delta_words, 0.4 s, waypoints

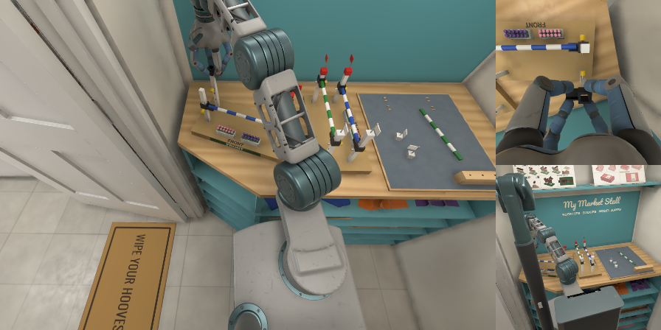R -112 472 645, 0 100 0, -39 0 92, 33, tips 0 -24 157, 27 0 158, 0 28 158, -25 0 157. Base. Camera 674, 0 87 50, 100 0 0

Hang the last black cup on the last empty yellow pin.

R left 1 down 7 near 1 close 15t500503499i493502497m500493498r505502498
